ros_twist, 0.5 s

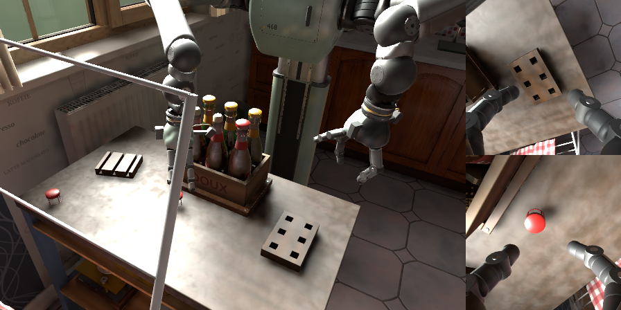R 630 -87 133, 6 -1 -100, 74 67 4, 50, tips 0 -35 145, 23 102 129, 0 33 146, -23 101 131. L 537 336 252, -6 -9 -99, 55 83 -11, 51, tips 0 35 145, 23 -101 131, 0 -33 147, -23 -103 129. Base. Camera 1216 378 702, -73 -37 -57, -48 87 5

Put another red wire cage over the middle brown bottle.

right_twist: {linear: {x: -0.003, y: -0.027, z: -0.124}, angular: {x: 0.06, y: 0.07, z: -0.28}}
right_gripper: {position: 0.051}
right_thumb: {thumb_x: 0.000, thumb_y: 0.000, thumb_z: 0.000}
right_index: {index_x: 0.000, index_y: 0.000, index_z: 0.000}
right_middle: {middle_x: 0.000, middle_y: 0.000, middle_z: 0.000}
right_ring: {ring_x: 0.000, ring_y: 0.000, ring_z: 0.000}
left_twist: {linear: {x: 0.000, y: 0.000, z: 0.000}, angular: {x: 0.00, y: 0.00, z: 0.00}}
left_gripper: {position: 0.051}
left_thumb: {thumb_x: 0.000, thumb_y: 0.000, thumb_z: 0.000}
left_index: {index_x: 0.000, index_y: 0.000, index_z: 0.000}
left_middle: {middle_x: 0.000, middle_y: 0.000, middle_z: 0.000}
left_ring: {ring_x: 0.000, ring_y: 0.000, ring_z: 0.000}
cmd_vel: {linear: {x: 0.000, y: 0.000}, angular: {z: 0.000}}
